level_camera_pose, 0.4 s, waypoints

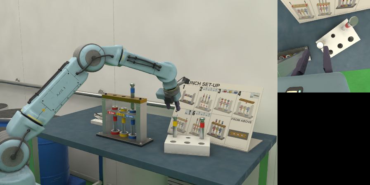R 167 313 1311, 29 87 40, 79 1 -61, 38. Base. Camera 497, 0 18 98, 100 0 0
R542578578529587540579501439038 B500500500

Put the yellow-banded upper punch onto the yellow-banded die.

R543589580529587540579501439038
